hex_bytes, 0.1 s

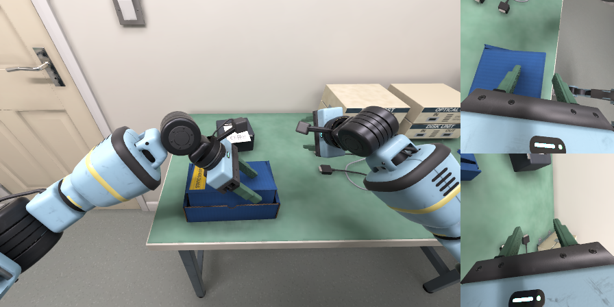R 218 343 463, -14 60 79, -11 -80 59, 63. L 53 370 299, 70 71 -2, 2 -4 -100, 65. Base. Head -1 42. Camera 489, 0 67 74, 100 0 0

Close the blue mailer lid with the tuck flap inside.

8008008008008008006CC8137F97EB75B7FC75E698800800800800800
